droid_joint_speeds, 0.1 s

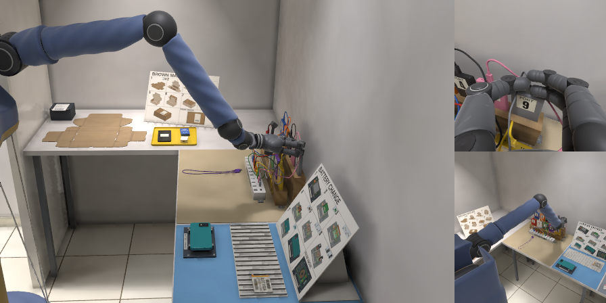R joints 5 106 -93 75 33 -40 -123, 226 -1319 250, 41 -89 -21, -91 -42 4, 0, tips 0 -12 158, 15 4 159, -15 12 161. Torso joints 851. Base. Camera -1539 -1182 1012, 91 8 -42, 10 -99 3

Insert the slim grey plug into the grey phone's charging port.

[0.00, 0.00, 0.00, 0.00, 0.00, 0.00, 0.00, 0.91, 0.000, -0.095, 0.025, 0.000, 0.115, 0.015, 0.000, 0.080, 0.010, 0.000, 0.000, 0.000, 0.00]
